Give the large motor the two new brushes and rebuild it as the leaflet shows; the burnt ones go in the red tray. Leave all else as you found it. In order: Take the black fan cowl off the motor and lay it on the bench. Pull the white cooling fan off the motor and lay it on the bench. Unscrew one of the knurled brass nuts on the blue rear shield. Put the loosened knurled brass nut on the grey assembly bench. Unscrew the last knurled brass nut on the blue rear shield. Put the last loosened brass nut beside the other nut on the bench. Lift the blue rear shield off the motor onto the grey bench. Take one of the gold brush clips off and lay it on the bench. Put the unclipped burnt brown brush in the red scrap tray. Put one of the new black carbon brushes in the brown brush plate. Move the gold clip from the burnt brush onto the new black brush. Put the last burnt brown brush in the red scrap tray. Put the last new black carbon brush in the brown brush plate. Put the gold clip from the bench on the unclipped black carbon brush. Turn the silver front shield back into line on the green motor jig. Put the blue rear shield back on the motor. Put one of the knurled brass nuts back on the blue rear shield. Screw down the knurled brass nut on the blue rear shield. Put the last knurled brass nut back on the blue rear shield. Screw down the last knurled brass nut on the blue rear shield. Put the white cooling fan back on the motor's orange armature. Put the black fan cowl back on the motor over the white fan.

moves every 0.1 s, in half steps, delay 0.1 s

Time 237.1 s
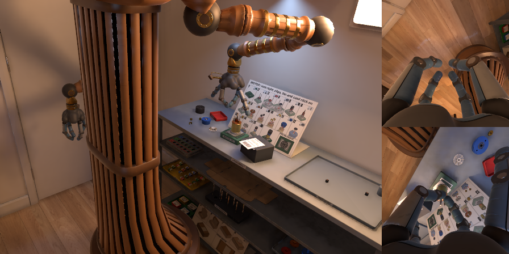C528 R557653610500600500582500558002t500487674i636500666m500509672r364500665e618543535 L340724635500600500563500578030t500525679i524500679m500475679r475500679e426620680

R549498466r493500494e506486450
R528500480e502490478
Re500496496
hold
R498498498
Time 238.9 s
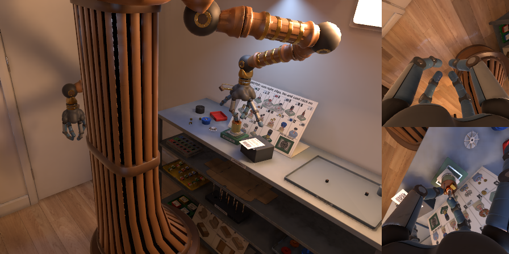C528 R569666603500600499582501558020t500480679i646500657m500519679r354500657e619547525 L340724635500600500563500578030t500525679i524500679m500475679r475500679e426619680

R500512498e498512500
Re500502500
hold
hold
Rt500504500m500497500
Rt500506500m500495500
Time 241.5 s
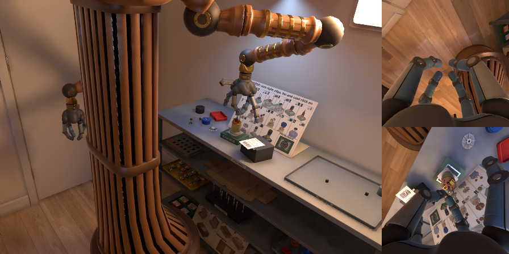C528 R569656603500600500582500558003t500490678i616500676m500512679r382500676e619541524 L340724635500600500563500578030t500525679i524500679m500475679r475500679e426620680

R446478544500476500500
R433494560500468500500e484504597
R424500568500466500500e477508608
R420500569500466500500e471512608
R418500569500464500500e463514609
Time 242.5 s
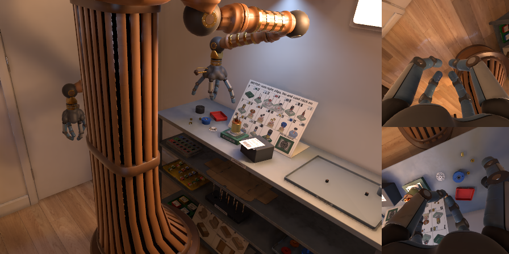C528 R534652638500600499536501593003t500490678i616500677m500512679r384500677e604543572 L340724635500600500563500578030t500525679i524500679m500475679r475500679e426619680

R493548582502468500500e455534556
R515558578502472500500e462538541
R538564568502478500500e472540526
R551566557504484500500e479544514
R560564549504488500500e483544507
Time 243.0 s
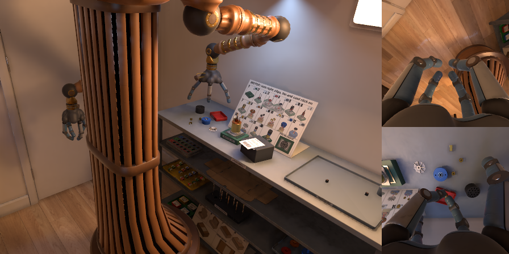C528 R533666660500600498508502600003t500490678i616500677m500512679r384500677e593552587 L340724635500600500563500578030t500525679i524500679m500475679r475500679e426619680

R561560539504492498500e483536509
R550546528504496498500
R535530519502496498500
R517514508
hold
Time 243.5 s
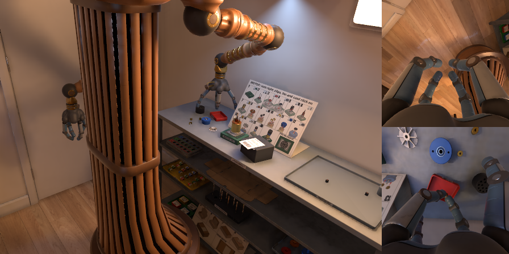C528 R546681671500600499500501600003t500490678i616500677m500512679r384500677e589561589 L340724635500600500563500578030t500525679i524500679m500475679r475500679e426620680

hold
R502498496
hold
R500498498
hold
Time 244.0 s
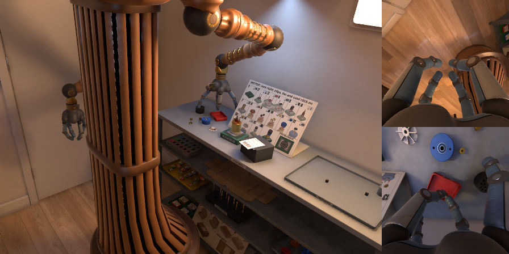C528 R547681671500600499500501600003t500490678i616500677m500512679r384500677e589561589 L340724635500600500563500578030t500525679i524500679m500475679r475500679e426620680

hold
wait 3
R500514496
R500532496
R500546496
R500548496e484530503
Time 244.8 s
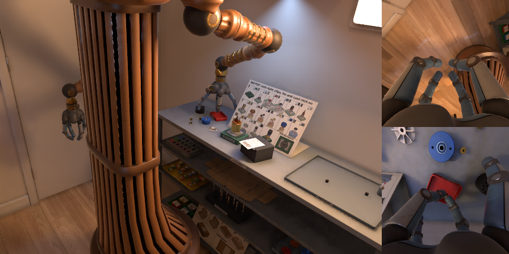C528 R547686671500600499500501600003t500490678i616500677m500512679r384500677e588564589 L340724635500600500563500578030t500525679i524500679m500475679r475500679e426620680

R500536496e486522505
R500522496e490514503
R500510496
Rt500507496m500489494
R500498498t500502499m500496498
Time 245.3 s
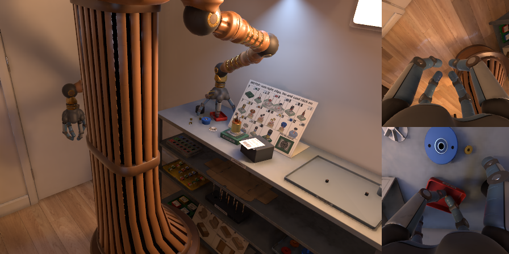C528 R548694671500600499500501600003t500490678i616500677m500512679r384500677e585569590 L340724635500600500563500578030t500525679i524500679m500475679r475500679e426619680

Rt500499500m500501500
Rt500499500m500501500
Rt500499499m500502499
Rt500498499m500502499
Rt500494500i506500498m500506500r495500497
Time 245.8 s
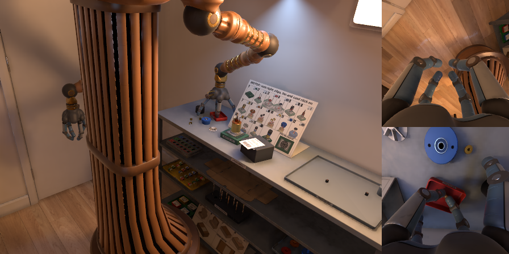C528 R548694671500600499500501600007t500487678i616500677m500514678r384500677e585569590 L340724635500600500563500578030t500525679i524500679m500475679r475500679e426619680

Rt500493500i518500491r484500491
Ri520500488r480500488
Rt500498500i516500490r481500488
Ri513500490r486500490
Ri509500492r491500493
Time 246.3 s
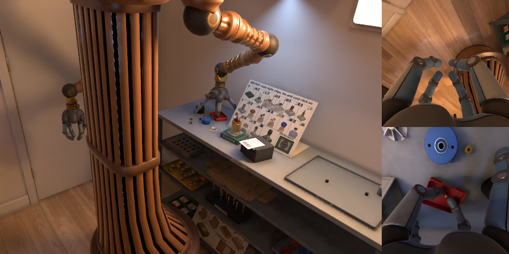C528 R548694671500600499500501600020t500480678i638500664m500520679r362500664e585569590 L340724635500600500563500578030t500525679i524500679m500475679r475500679e426619680

Ri506500495r494500495
hold
Ri502500499
R500494498
R500478496
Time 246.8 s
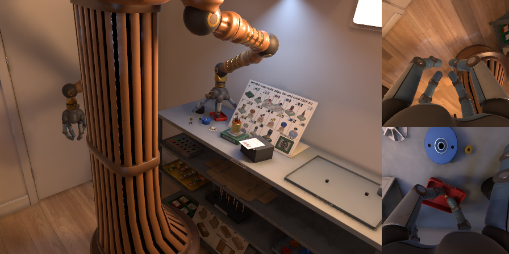C528 R548694671500600499500501600020t500480678i645500658m500520679r354500658e585569590 L340724635500600500563500578030t500525679i524500679m500475679r475500679e426619680

R497456494t500497500m500503500
R485432485t500496500i502500498m500504500e520460496
R470416471e527444492
R459410462e525442492
R454410456e523446490
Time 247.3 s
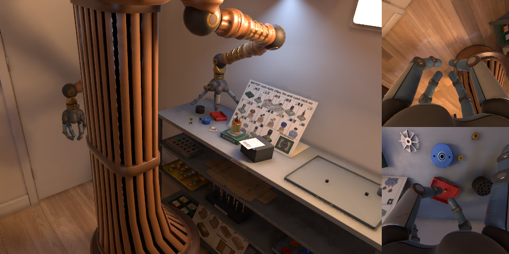C528 R543677667501600500500500600027t500476678i644500659m500523679r354500658e590560588 L340724635500600500563500578030t500525679i524500679m500475679r475500679e426620680

R456412448498502502500e523450486
R465416439498506502500e526448480
R486428425498510502500e535454463
R510442412498516502500e545462444
R536460407498520502500e550468428
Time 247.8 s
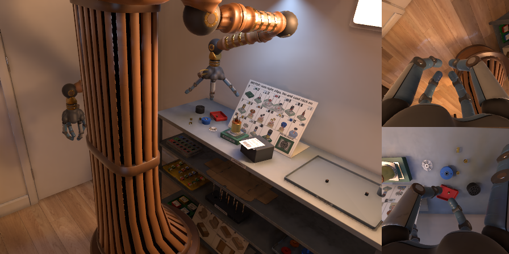C528 R535656651500600501506499600028t500476678i644500660m500524679r354500658e599545581 L340724635500600500563500578030t500525679i524500679m500475679r475500679e426619680

R554478404498524500500e551480416
R562490407498524500500e548484412
R564496409498524502500e544486405
R566496409498524502500e541484399
R566496409498524500500e535484399
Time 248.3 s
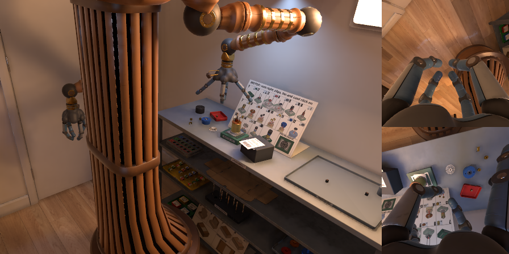C528 R550651626500600500528500596028t500476678i644500660m500524679r354500658e612538557 L340724635500600500563500578030t500525679i524500679m500475679r475500679e426619680

R566496409498526500500e529484396
R566496409498526500500e523482394
R566496409498524500500e517480391
R566496409500524500500e509478390
R566498409500524500500
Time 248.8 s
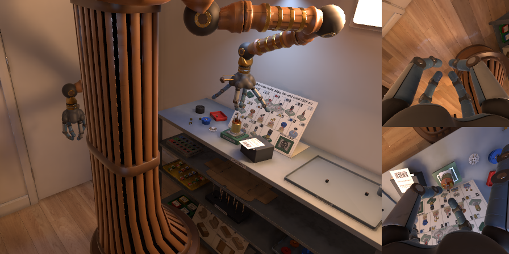C528 R568650601500600500550500587028t500476678i644500660m500524679r354500658e619533526 L340724635500600500563500578030t500525679i524500679m500475679r475500679e426619680

R566498411498522500500
R568500413498522500500e491480399
R568504413500520500500e484480400
R570508414500518498500e480482404
R571512416498516498500e479484412
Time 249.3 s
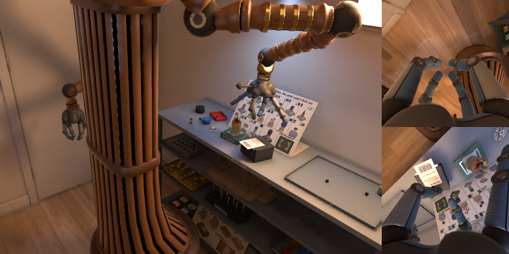C528 R587650577499600500566500575028t500476678i644500660m500524679r354500658e618528495 L340724635500600500563500578030t500525679i524500679m500475679r475500679e426620680

R569518418498514500500e477490420
R571522422500512500500e476490428
R573526422500510500500e475496436
R575526424500508498500e477496444
R573534426500506498500e478506450
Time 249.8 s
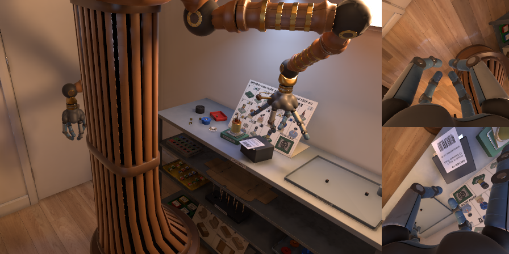C528 R607657555499600500575501566028t500476678i644500660m500524679r354500658e611524473 L340724635500600500563500578030t500525679i524500679m500475679r475500679e426619680

R572536430500504500500e481510458
R572538430e483524464
R574540432e476550452
R572544432e478556456
R572542432
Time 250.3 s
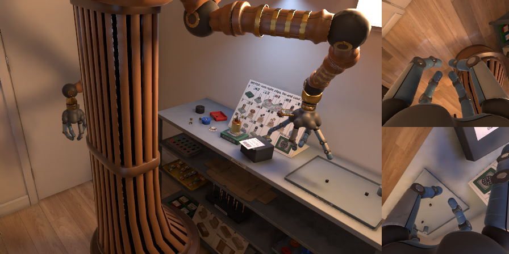C528 R627668536498600500576501565028t500476678i644500660m500524679r354500658e604530459 L340724635500600500563500578030t500525679i524500679m500475679r475500679e426620680

R574540434e482550474
R572542436e478566472
R570540436e484550481
R565538439
R550528454
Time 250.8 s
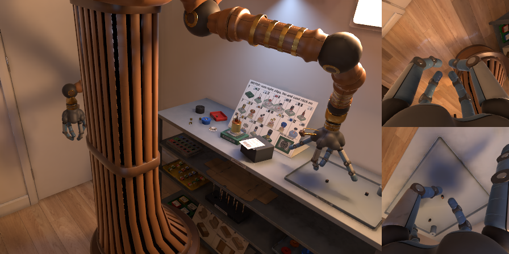C528 R647680517498600500576501565028t500476678i644500660m500524679r354500658e599544451 L340724635500600500563500578030t500525679i524500679m500475679r475500679e426620680

R533518471
R515506485
R502500496
hold
hold
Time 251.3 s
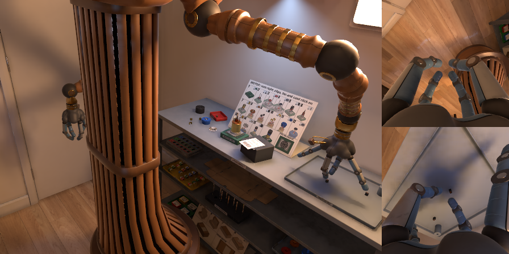C528 R654684511499600500576501565028t500476678i644500660m500524679r354500658e598549451 L340724635500600500563500578030t500525679i524500679m500475679r475500679e426620680

hold
hold
R498496504
hold
hold
hold
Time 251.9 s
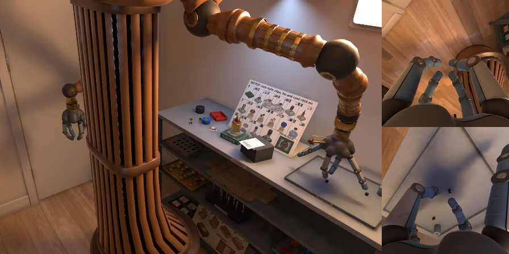C528 R654683512499600500576500565028t500476678i644500660m500524679r354500658e598549451 L340724635500600500563500578030t500525679i524500679m500475679r475500679e426620680

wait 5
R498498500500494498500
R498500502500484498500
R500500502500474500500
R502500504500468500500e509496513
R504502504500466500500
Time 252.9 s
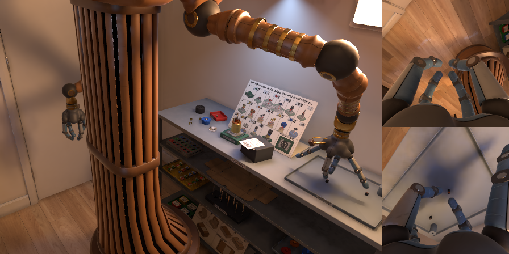C528 R654684512500600500568500573028t500476678i644500660m500524679r354500658e598549452 L340724635500600500563500578030t500525679i524500679m500475679r475500679e426620680

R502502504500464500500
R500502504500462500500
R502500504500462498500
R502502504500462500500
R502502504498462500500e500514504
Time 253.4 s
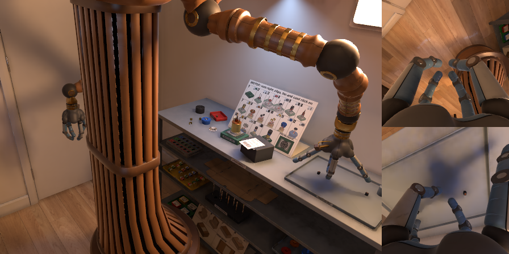C528 R655685514500600500539500592028t500476678i644500660m500524679r354500658e599549453 L340724635500600500563500578030t500525679i524500679m500475679r475500679e426619680

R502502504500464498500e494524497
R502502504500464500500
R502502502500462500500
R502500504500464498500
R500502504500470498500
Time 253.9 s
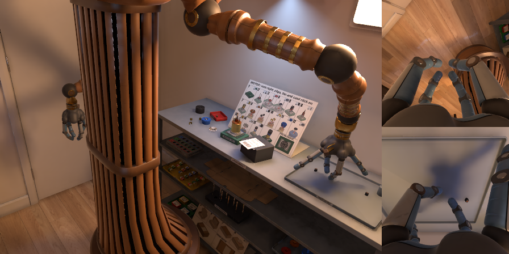C528 R656686515500600500503500600028t500476678i644500660m500524679r354500658e599553454 L340724635500600500563500578030t500525679i524500679m500475679r475500679e426619680

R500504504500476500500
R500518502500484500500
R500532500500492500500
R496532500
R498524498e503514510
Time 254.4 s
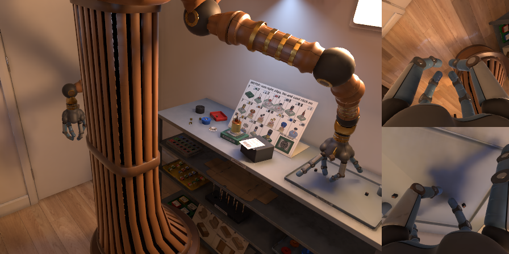C528 R657690515500600500483500599028t500476678i644500660m500524679r354500658e599556456 L340724635500600500563500578030t500525679i524500679m500475679r475500679e426619680

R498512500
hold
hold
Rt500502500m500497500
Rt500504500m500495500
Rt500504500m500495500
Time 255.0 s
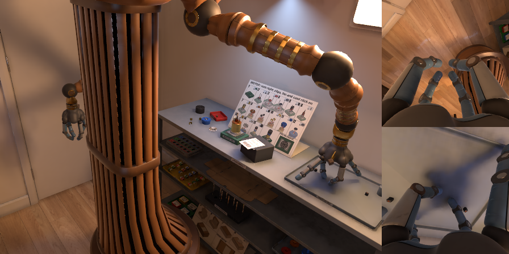C528 R657694515500600500483500599027t500477678i644500660m500523679r354500658e600558457 L340724635500600500563500578030t500525679i524500679m500475679r475500679e426619680

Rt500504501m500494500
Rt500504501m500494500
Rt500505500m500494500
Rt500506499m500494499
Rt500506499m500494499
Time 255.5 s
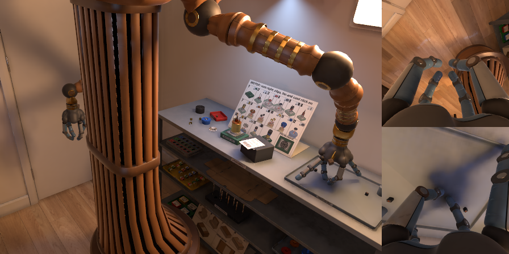C528 R657694515500600500483500599012t500484679i644500660m500515679r354500658e600558457 L340724635500600500563500578030t500525679i524500679m500475679r475500679e426619680

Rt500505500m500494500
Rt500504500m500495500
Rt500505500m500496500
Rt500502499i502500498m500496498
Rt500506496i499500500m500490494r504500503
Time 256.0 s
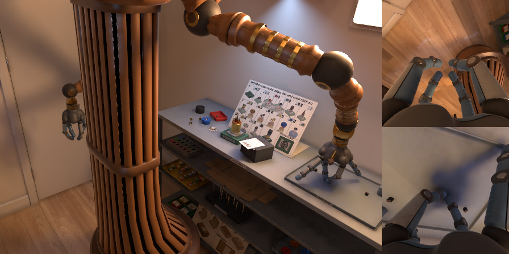C528 R657694515500600500483500599000t500491679i644500660m500508680r354500658e600558457 L340724635500600500563500578030t500525679i524500679m500475679r475500679e426619680

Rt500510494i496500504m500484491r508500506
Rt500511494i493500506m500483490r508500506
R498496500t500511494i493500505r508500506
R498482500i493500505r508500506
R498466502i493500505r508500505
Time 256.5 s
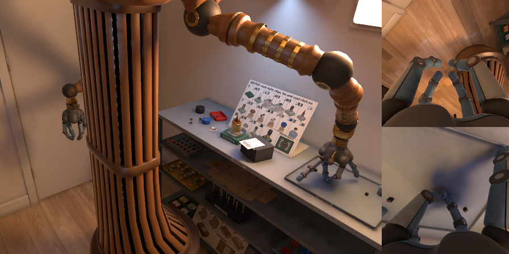C528 R657694515500600500483500599000t500492679i636500666m500506679r363500664e600558457 L340724635500600500563500578030t500525679i524500679m500475679r475500679e426619680

R495458510500504500500i493500505r508500505
R492458521500510500500t500510494m500484490r507500504
R489470539500518500500t500504496i501500499m500492493r499500500e513484515
R488484551500524500500t500492500i510500492m500506498r489500493e518490526
R487492559500526500500t500485502m500516500r486500490
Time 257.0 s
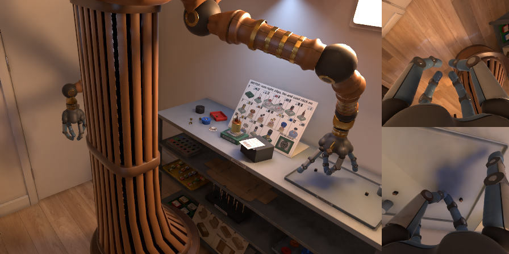C528 R656685520500600500491500600000t500492678i628500672m500506679r373500671e601552457 L340724635500600500563500578030t500525679i524500679m500475679r475500679e426619680

R487492557500526500500t500486502i515500488m500517502r486500490
R488492545500520500500t500492500i511500491r491500493
R491494529500512500500r495500496
R495498514500506500500m500502500
Rr497500497
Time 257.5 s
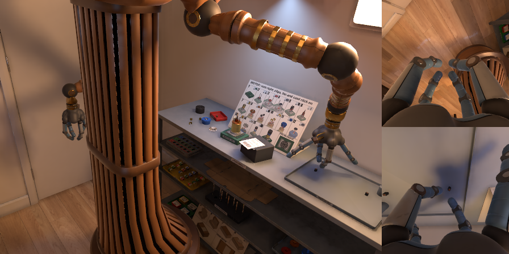C528 R653683533500600500511500599027t500477679i645500658m500523679r356500660e605553463 L340724635500600500563500578030t500525679i524500679m500475679r475500679e426620680

hold
hold
hold
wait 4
R496498500500494500500
R496500502500486500500
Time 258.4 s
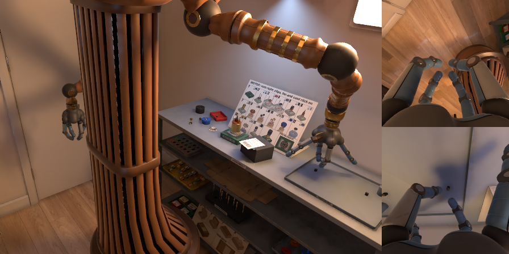C528 R653683534500600500512500599028t500477679i646500658m500524679r356500660e605553463 L340724635500600500563500578030t500525679i524500679m500475679r475500679e426620680

R496502502500478500500
R496504504500474500500
R496506504500470500500e505498510
R496506504500466500500
R496504504500466500500
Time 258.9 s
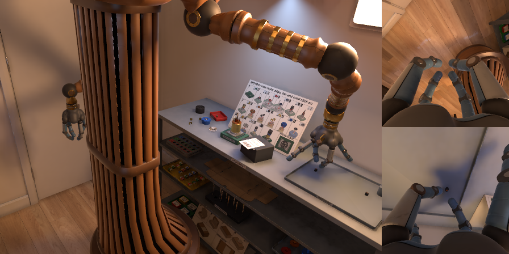C528 R653685535500600500488500599028t500477679i646500658m500524679r356500660e605553465 L340724635500600500563500578030t500525679i524500679m500475679r475500679e426619680

R494504503500470500500
R496506504500476498500
R496510502500482498500
R496522502500490500500e505512514
R498532500
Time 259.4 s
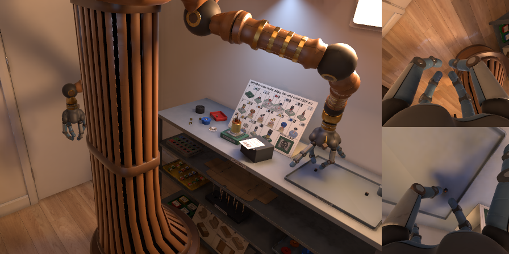C528 R652688535500600500464501593028t500477679i646500658m500524679r356500660e606554466 L340724635500600500563500578030t500525679i524500679m500475679r475500679e426619680

R498530500
R498520500
R498508498
hold
R498498500
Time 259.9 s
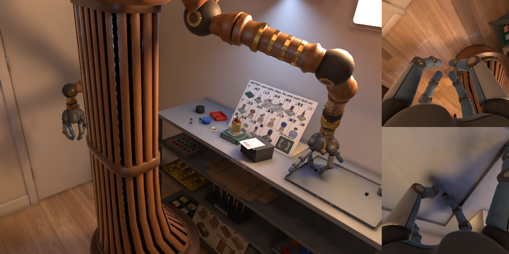C528 R652694535500600500464500593028t500477679i646500658m500524679r356500660e606559468 L340724635500600500563500578030t500525679i524500679m500475679r475500679e426619680

hold
Rt500502500m500497500r498500498
Rt500505500m500495500
Rm500495500
Rt500505500m500495500r497500497
Rt500505500m500495500
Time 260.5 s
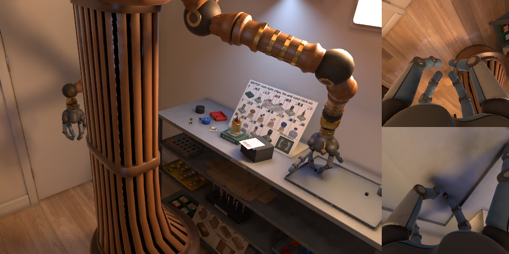C528 R652694536500600500464500593020t500481679i646500658m500520679r357500661e606559468 L340724635500600500563500578030t500525679i524500679m500475679r475500679e426619680

R498498500500498500500t500505500m500494500
Rt500505500m500494500
Rt500505500m500494499
Rt500505500m500494499
R498498498t500502498m500496497
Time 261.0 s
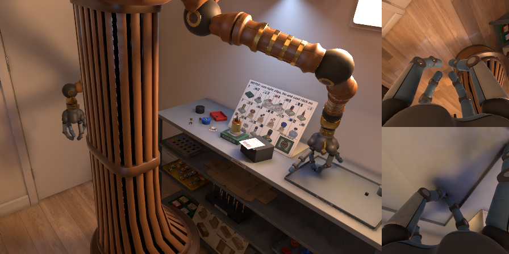C528 R652694536500600500463500593006t500488679i646500658m500513680r358500661e606559468 L340724635500600500563500578030t500525679i524500679m500475679r475500679e426619680

Rt500505496i496500504m500490494r499500499
Rt500509493i492500506m500485490r503500502
Rt500510494m500485491r506500505
Ri492500506r507500505
Ri492500506m500486492r505500503
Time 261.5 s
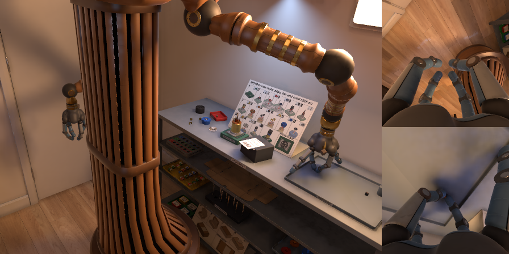C528 R652694535500600500463500593003t500489678i638500663m500511678r364500666e606559468 L340724635500600500563500578030t500525679i524500679m500475679r475500679e426619680

Ri492500505r504500503
Ri492500505r507500504
R498496500i492500505
R498488500i492500505r503500502
R498478500i491500505r505500502
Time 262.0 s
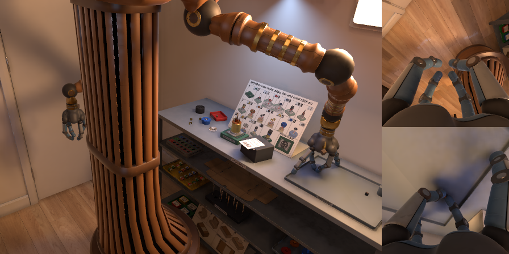C528 R652694536500600500463500593003t500489678i627500671m500511678r374500672e606558468 L340724635500600500563500578030t500525679i524500679m500475679r475500679e426619680

R496464500500502500500i492500504
R492450503500504500500e503464490
R473444514500510500500i496500502r505500502e503460490
R452448524500518500500r506500503e501464490
R433450532500524500500e501468492
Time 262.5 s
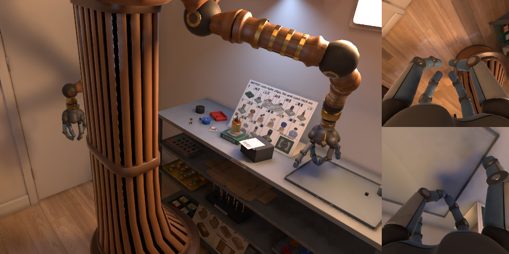C528 R650683537500600500467500594003t500489678i617500677m500511678r380500675e606551465 L340724635500600500563500578030t500525679i524500679m500475679r475500679e426619680

R422448540500530502500e501474494
R418446543500532502500e502476498
R418448543500532502500e504478502
R418450543500532502500e504486504
R418452545500532502500e505492508
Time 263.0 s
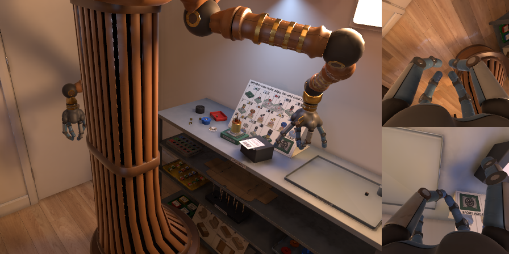C528 R630669548501600500494501600003t500489678i615500677m500511678r385500677e606543463 L340724635500600500563500578030t500525679i524500679m500475679r475500679e426620680

R418456549500532502500e509498515
R419460553500532502500e512506523
R419466559500534502500e517514538
R418470561500536500500e518522544
R422476566500536500500e520530552
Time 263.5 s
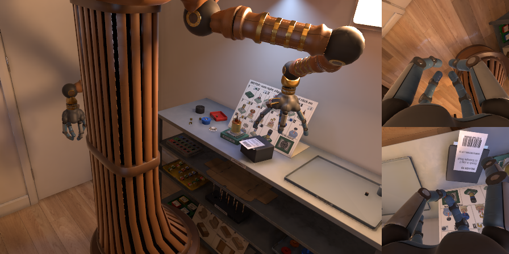C528 R608658562500600499526501597003t500489678i615500677m500511678r385500677e609543468 L340724635500600500563500578030t500525679i524500679m500475679r475500679e426619680

R424480568502536502500e519534560
R424486572502536502500e520538574
R426492572500536500500
R427496574500536500500
R429498576500536500500
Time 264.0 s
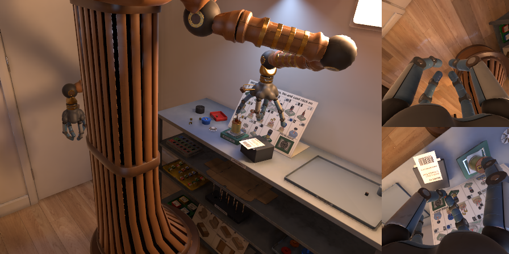C528 R587653582500600499558500582003t500489678i615500677m500511678r385500677e614553486 L340724635500600500563500578030t500525679i524500679m500475679r475500679e426620680

R434498573500534500500e504548593
R438498567502530500500e501538584
R451500552502524500500e499530564
R467500533502516500500
R485498515502508500500
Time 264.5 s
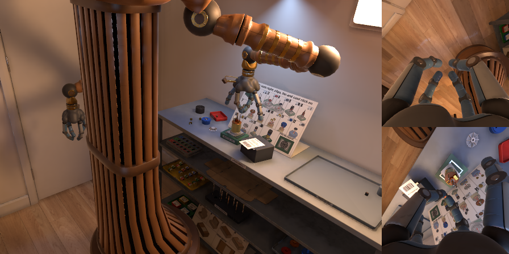C528 R570653601500600499580500560003t500489678i615500677m500511678r385500677e615565509 L340724635500600500563500578030t500525679i524500679m500475679r475500679e426619680

hold
hold
hold
hold
R500500496
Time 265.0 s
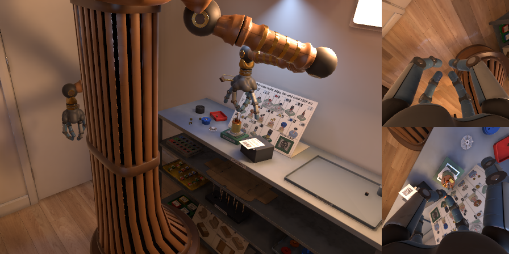C528 R569653603500600500582500558003t500489678i615500677m500511678r385500677e615566511 L340724635500600500563500578030t500525679i524500679m500475679r475500679e426620680

hold
R500500496
hold
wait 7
R500516500
R502534502
